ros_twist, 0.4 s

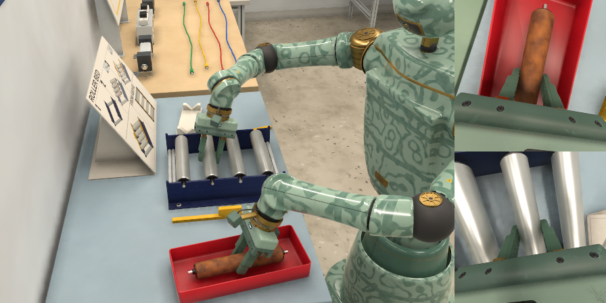R 602 -202 58, 31 18 -93, 93 -24 26, 37. L 654 160 25, 43 -6 -90, -11 -99 1, 37. Camera 936 872 879, -28 -77 -58, -94 35 -2

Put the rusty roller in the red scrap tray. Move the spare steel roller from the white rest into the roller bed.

right_twist: {linear: {x: 0.000, y: -0.002, z: -0.003}, angular: {x: -0.01, y: 0.02, z: 0.00}}
right_gripper: {position: 0.052}
left_twist: {linear: {x: -0.001, y: -0.003, z: -0.003}, angular: {x: 0.00, y: -0.01, z: 0.00}}
left_gripper: {position: 0.052}
